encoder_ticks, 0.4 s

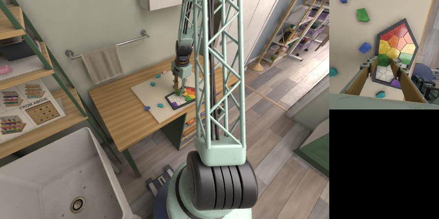R joints 35 44 115 0 20 55, 598 -395 57, 0 0 -100, -100 0 0, 53. Torso joints 160. Base. Camera 41 164 784, 50 -38 -77, -60 -80 0
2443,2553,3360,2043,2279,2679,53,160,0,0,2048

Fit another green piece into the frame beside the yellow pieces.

2443,2553,3360,2043,2279,2679,68,160,0,0,2048
